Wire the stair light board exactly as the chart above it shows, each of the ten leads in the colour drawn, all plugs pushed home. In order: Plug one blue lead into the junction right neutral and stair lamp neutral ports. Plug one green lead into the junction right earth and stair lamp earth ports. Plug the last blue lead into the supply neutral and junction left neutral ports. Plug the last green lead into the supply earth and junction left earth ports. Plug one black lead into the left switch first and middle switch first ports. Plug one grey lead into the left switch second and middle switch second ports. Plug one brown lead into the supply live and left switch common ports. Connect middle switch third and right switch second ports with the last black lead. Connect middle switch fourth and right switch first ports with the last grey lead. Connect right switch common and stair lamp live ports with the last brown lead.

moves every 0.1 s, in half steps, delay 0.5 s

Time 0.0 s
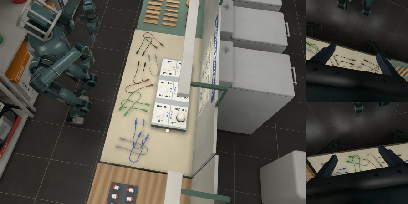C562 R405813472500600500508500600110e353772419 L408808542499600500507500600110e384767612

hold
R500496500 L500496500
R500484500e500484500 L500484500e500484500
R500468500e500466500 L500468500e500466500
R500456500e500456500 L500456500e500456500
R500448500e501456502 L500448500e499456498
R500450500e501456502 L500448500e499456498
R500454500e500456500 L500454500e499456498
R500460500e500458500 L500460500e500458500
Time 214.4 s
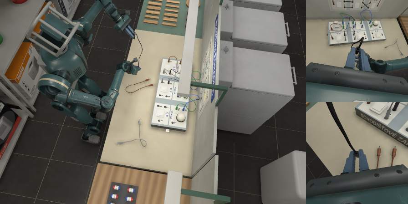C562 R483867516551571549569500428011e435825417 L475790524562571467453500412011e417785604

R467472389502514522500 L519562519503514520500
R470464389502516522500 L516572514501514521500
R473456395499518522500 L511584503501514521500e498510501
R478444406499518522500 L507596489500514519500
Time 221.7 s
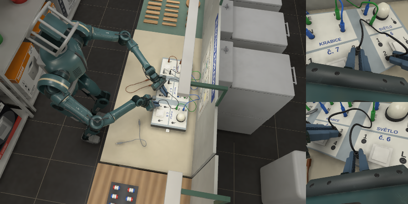C562 R520875444567570525535500406011e424827385 L533878466556569455436501423011e456817545

L496536505507500507500
hold
hold
R499520498499500506500 L499518503503500505500
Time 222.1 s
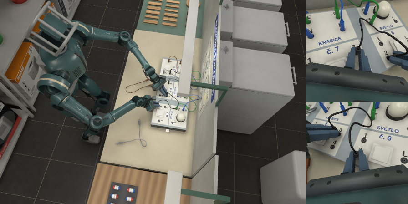C562 R520876444567570525535500406011e424827386 L533879466556569455437501423011e456818544

R502506499499500503512 L501504502502500503512
R503502501501500502500 L503502501501500502500
hold
L500494500
R499498498
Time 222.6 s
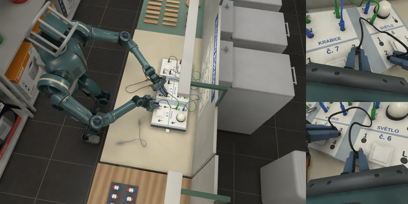C562 R520876444567570525535500406011e424827386 L533879466556569455437501423011e456818544

R496496498 L497496502
R491490496 L491490508
R481480493 L485480514
R472470489 L477472519
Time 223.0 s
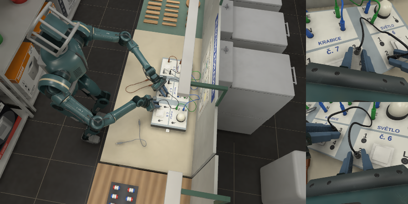C562 R520876444566570526535501406023e424827385 L533879466556570455437501423023e456818545

R460458485 L466458528
R449446482 L455446534
R440434478499500503500 L450436540502500503500e488460568
R436428476497500507500 L446430542504500507500e486454565
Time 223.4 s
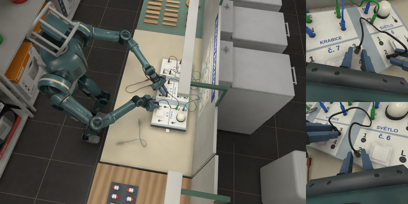C562 R518874443566571525535501406023e423826383 L532877468556570455437501423023e456817548

R436424476496500512500 L446424542508500509500e487446555
R440422478494500518500 L448424541511502514500
R449430482493500519500 L454432535512502516500
R460444485493500519500 L465444526512500516500
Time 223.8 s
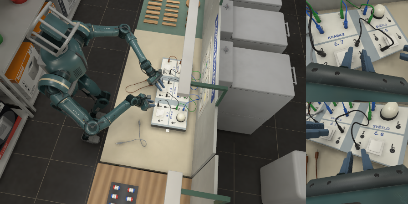C562 R506861438565571525535501406023e417822373 L521864476555571456437501422023e454811562

R472458489493500516500 L475460517511500514500
R483472492496500512500 L484472512508500509500
R492488498
L498498501
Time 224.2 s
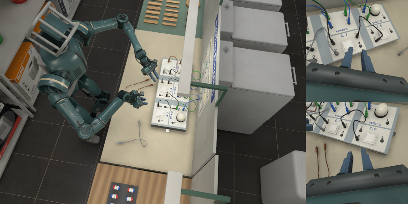C562 R493845434557579521535500406023e414812366 L511848484548579461437500423023e451800572

R500500500
hold
L500500500
hold
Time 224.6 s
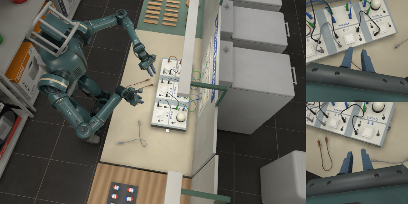C562 R490840433551584519535500406023e414807365 L508843487544583465437501422023e450795573

R502504499499504503500e503494501 L498500497500502500537
R501508497499512506500e508492505 L492502491
R499514494498522508500 L483504480498504497500
R497524488497536514500 L473506467495506496500
R497528483496548521500 L467508457494508494500
R496532479498558527500 L460510450493512493500
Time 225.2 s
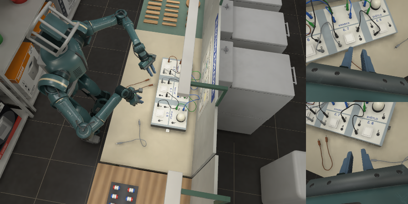C562 R490840433551584519534500406023e415807365 L508843486543583465436501423024e451795573

R495530477501562532500 L454512444492512491500
R495526477506562536500 L453510442490512492500e509508480
R495520477510560539500 L457510444491512494500e510508478
R496518479514560538500 L458508446493512493500e509518476
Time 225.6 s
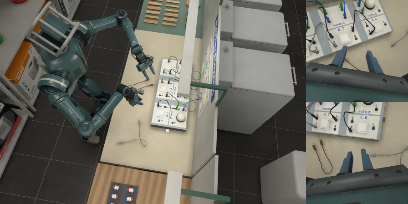C562 R490845430543590502503501400023e419807369 L502845478545580460432501426060e451797571

R497518480520558537500 L459508448491510494500e508524474
R495524480525558536500 L457510449491510494500e508522474
R495528480531556535500 L460510450492510495500e508520471
R495530480534554533500 L460510450492512495500e507524472
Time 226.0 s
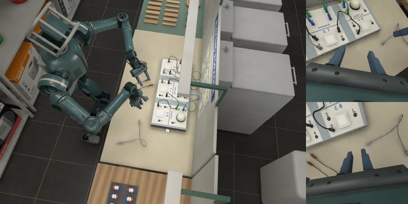C562 R488851425515599494458501409023e425808377 L492847466545575451426500433060e453799567

R496536482538554528500 L461508451491510494500e506522475
R496544482542554523500 L462508453491510494500
R496552482543552521500 L463508455492510495500
R497556483544548515500 L464508456492510495500
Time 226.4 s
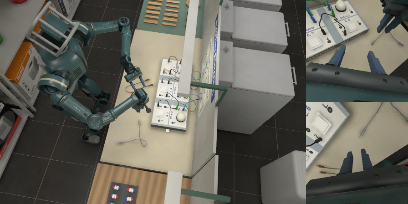C562 R488855421491599511427501432023e427811380 L484849456545570444422500438060e455804562

R498560485540542511500 L470506462493508497500
R497562488532532506500 L475506471495506496500
R498556492523522503500 L484504482496504498500
R500550496513512502500 L492504491
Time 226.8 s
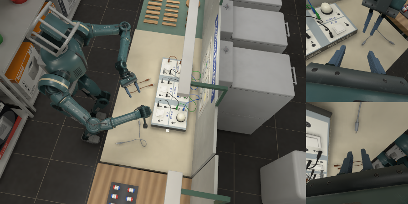C562 R487866417484585550405500470023e422819377 L475851445543564436417500445060e456809555

R499538498504506500500 L497500495
R500526500
R500516500
hold
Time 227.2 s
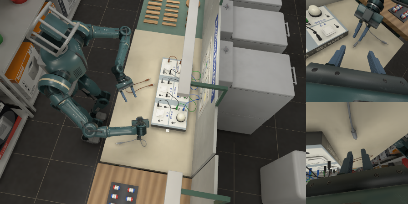C562 R486878414494571570400500492023e415829375 L470852439541561432414500448060e456814551

hold
hold
R499502498500496500500
R498506497500490500500
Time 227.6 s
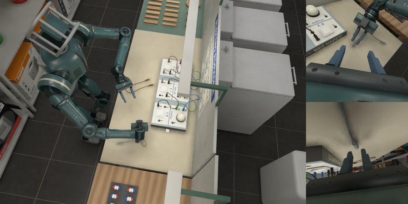C562 R486884414495571571400500493023e414832377 L470852439541561432414500448060e456814550

R498508497500490500500
R499510498500494500500
R499512498
R499510498
R500510500
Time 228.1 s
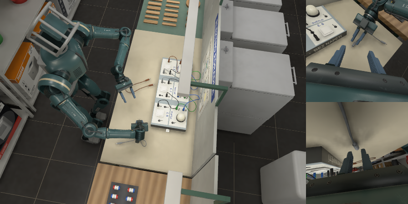C562 R486884414494571571400500491023e416831378 L470852439541561432414500448060e456814550

R500512500
R500512500
R500512500
R500510500
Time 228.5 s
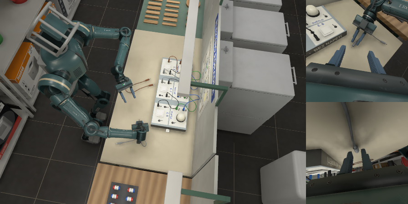C562 R486886414491571570401500487023e417831380 L470852439541561432414500448060e456814550

R500500500
hold
hold
hold
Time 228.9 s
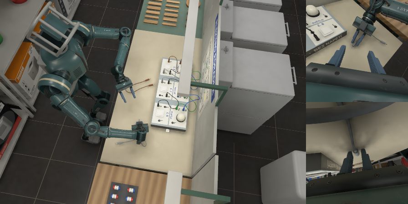C562 R486888414491571570401500487023e418832381 L470852439541561432414500448060e456814550

hold
hold
hold
R500500500500500500477
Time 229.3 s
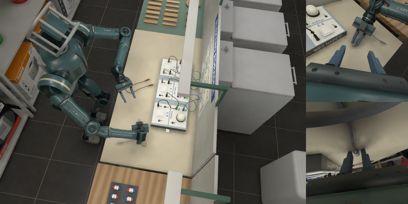C562 R486888414491571570401500487023e418832381 L470852439541561432414500448060e456814550

hold
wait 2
R500498500
R500490500
R500480500498500501500
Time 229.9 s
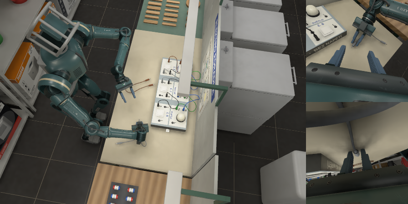C562 R486888414491571570401500487012e418832381 L470852439541561432414500448060e456814550

R497462499493494500500
R492446498486488497500
R487430494475480494500
R480420491463470492500
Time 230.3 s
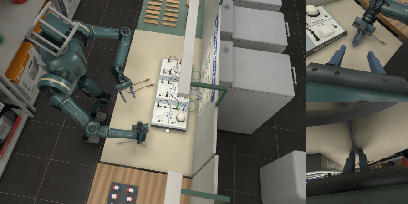C562 R486887414491571570401500487012e417832380 L470852439541561432414500448060e456814550

R476412491454462486500
R472410489448456480500 L499500498
R471410487447454474500 L499502494499500498500
R473408486449452470500 L499504491499502498500
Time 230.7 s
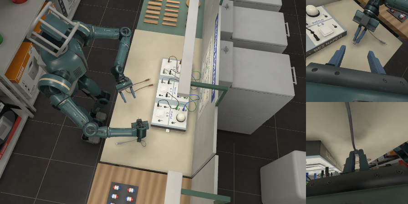C562 R484877413487578561402501479012e416827375 L470852439541561432414500448060e456814550

R471404487454450467500 L499506487
R472402489459450464500e481434469 L497508483500502500500
R474402488464450461500e472432466 L495510477500502500500
R475400490468448459500 L494510471500504500500
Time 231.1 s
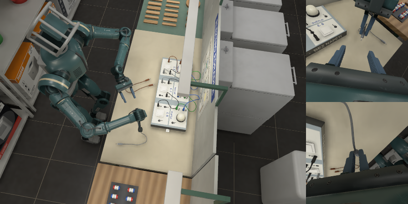C562 R478855410490598517416501446012e416814369 L470852438541560432414500448060e456814550

R475400490474448457500 L494512466500504500500
R478402490479448459500 L494514464500504500500
R480408491484452463500 L495512465500504500500
R484418493490458469500 L496510470500504500500
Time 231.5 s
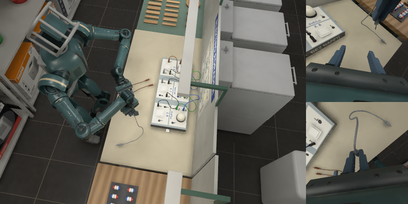C562 R472833407518598488442501419012e412801362 L469854433540560431413500450060e456816547

R488428496494464475500 L495510477
R491436496497468480500 L495508480500502500500
R493442497500470484500 L498508482500502500500e501496483
R493444497501472483500 L498506482500502500500
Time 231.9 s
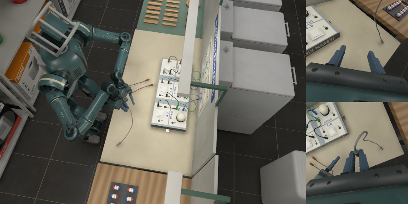C562 R467815405548587486472500404012e401793355 L468856427538560430412500453060e456818540

R495450496501474486500 L498504485500502500500
R496458498500478488500 L497506488
R497470499502484492500 L498504492500502500500
R497482499501490494500 L499502494
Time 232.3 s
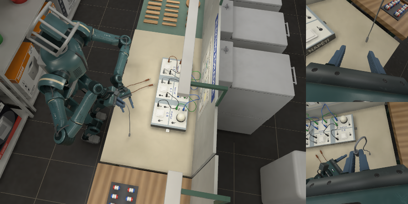C562 R465799404564576500500500400012e392791350 L467858422537560429411500454060e456818535

R499492498
hold
hold
hold
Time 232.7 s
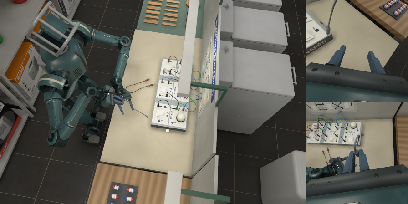C562 R464791404570571510515500401012e385791348 L467859419536560428410500456060e456818533

hold
hold
hold
hold
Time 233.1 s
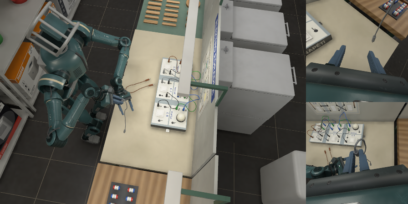C562 R464790404570571511515500401012e385791348 L467859419536560428410500456060e456818532

hold
hold
hold
hold
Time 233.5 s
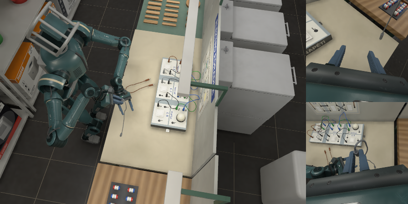C562 R464790404570571511515500401012e385791348 L467859419536560428410500456060e456818532

hold
hold
hold
hold
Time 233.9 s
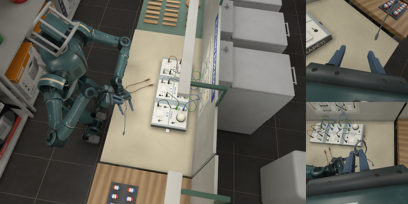C562 R464790404570571511515500401012e385791348 L467859419536560428410500456060e456818532

hold
hold
hold
hold
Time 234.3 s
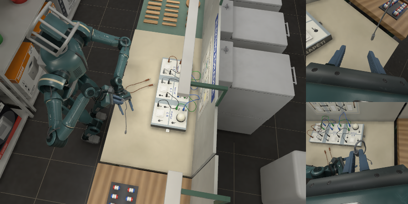C562 R464790404570571511515500401012e385791348 L467859419536560428410500456060e456818532

hold
hold
hold
hold
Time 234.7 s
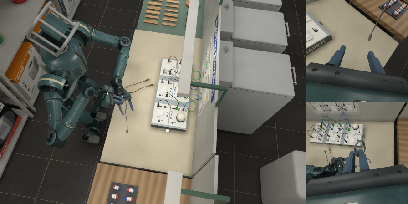C562 R464790404570571511515500401012e385791348 L467859419536560428410500456060e456818532

hold
hold
hold
hold
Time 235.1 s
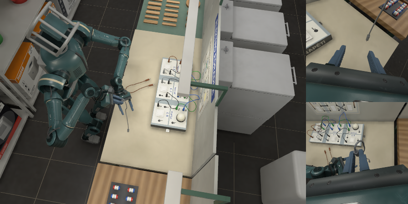C562 R464790404570571511515500401012e385791348 L467859419536560428410500456060e456818532

hold
hold
hold
hold
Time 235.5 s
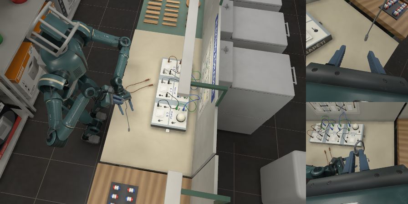C562 R464790404570571511515500401012e385791348 L467859419536560428410500456060e456818532

hold
hold
hold
hold
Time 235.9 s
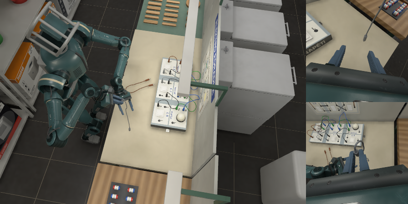C562 R464790404570571511515500401012e385791348 L467859419536560428410500456060e456818532

hold
hold
hold
hold
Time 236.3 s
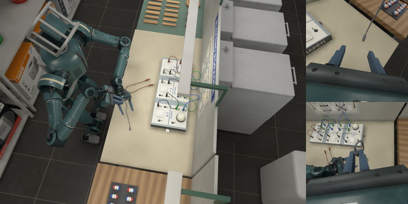C562 R464790404570571511515500401012e385791348 L467859419536560428410500456060e456818532

hold
hold
hold
hold
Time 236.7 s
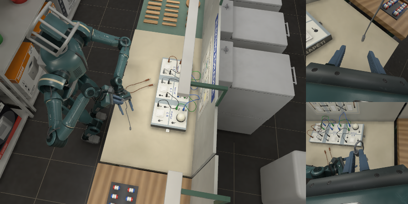C562 R464790404570571511515500401012e385791348 L467859419536560428410500456060e456818532

hold
hold
hold
hold
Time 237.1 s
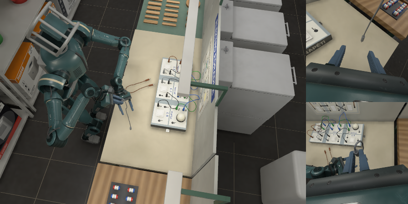C562 R464790404570571511515500401012e385791348 L467859419536560428410500456060e456818532

hold
hold
L501508490501500502480
L504516479504500502500
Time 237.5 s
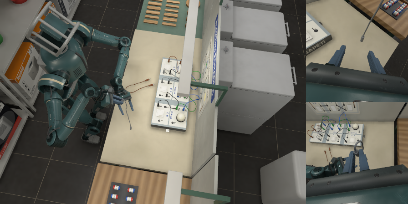C562 R464790404570571511515500401012e385791348 L467859419536560428410500456060e456818532

L508528463507500503500
L509538450507500503500
L510542444508500505500
L513538445508500505500
L514528449
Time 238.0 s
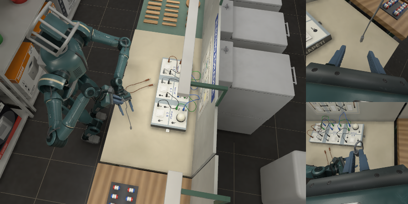C562 R464790404570571510515500401012e385791348 L467862416535562430410500456045e456819530

L513518457503500501500
L512508469
L509504480
hold
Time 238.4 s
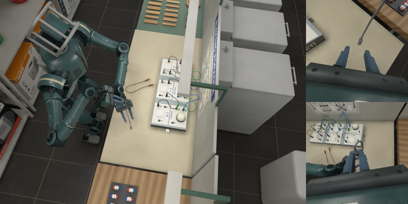C562 R464790404570571510515499401012e385791348 L470870404533567433410500456040e453820516

L502500499
hold
L500500500500500500460
hold
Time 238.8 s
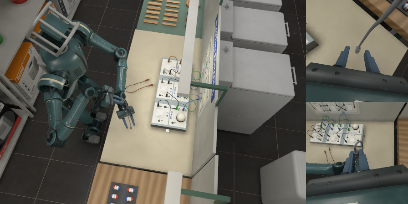C562 R464790404570571511515500401012e385791348 L472872398533567434410500456040e450820508

L500500500
hold
hold
hold
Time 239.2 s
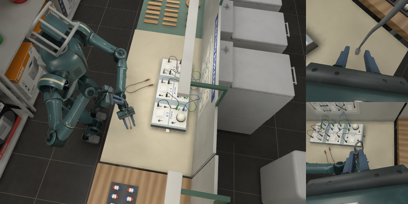C562 R464790404570571511515500401012e385791348 L472872398533567434410500456034e450820508

L501500502
R501506497501498502500 L501496513501498502500e509488511
R502512492502496503500 L502492527503498505500e514486522
R503524486502496508500 L504486549505496509500e520484544
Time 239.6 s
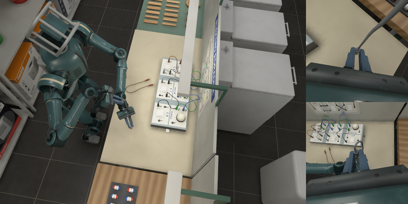C562 R464790404570571511515500401012e385791348 L472872398533567434410500456011e450820508

R505534481502494511500 L503480571506492510500e524482563
R505542474504492514500 L505474593507490515500e526478578
R506548471505490516500 L505470605507488519500e524470593
R506554471503488517500 L507468611507488519500
R508558474503488517500 L509464610507488519500
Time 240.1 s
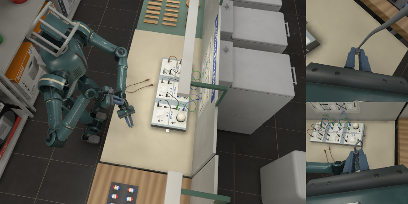C562 R464793402568573513518501402012e383792348 L473870404532570436411498454011e453818513

R508566486506488517500 L510456604507486519500
R506576499506488517500 L508448598509484518500
R504590514505488516500 L510436590509484518500
R504596526507486515500 L512430582508484516500
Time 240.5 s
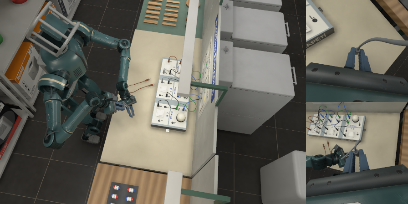C562 R465802397559578519523506403012e379794347 L474865423529575441416491447011e458812532

R504590530506488513500 L511434571507486515500e493454549
R505578527505490511500 L509444558506488513500e492460537
R503556520504492510500 L506458541504490510500e494472525
R501536513 L504474526503494505500
